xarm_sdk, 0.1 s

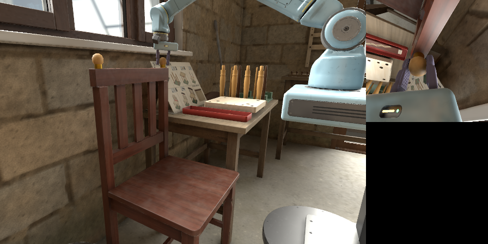R 725 52 900, 6 4 -100, 78 62 7, 32. Camera 115 872 892, 49 -83 -25, -86 -51 1
arm.set_servo_cartesian([724.6, 52.2, 900.3, 175.9, 0.2, 128.6])
arm.set_gripper_position(378)

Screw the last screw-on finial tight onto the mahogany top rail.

arm.set_servo_cartesian([730.0, 44.2, 901.3, 175.2, 0.2, 101.2])
arm.set_gripper_position(266)
